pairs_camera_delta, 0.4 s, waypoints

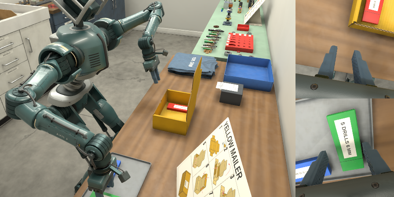R -139 314 802, 0 84 55, -30 52 -80, 62. L 50 -102 1303, 30 86 41, -34 50 -80, 28. Base. Camera 746, 0 -84 -54

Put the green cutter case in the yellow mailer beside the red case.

R: position x=-1 y=+22 z=+9 grip=-17 | L: position x=+0 y=+0 z=+0
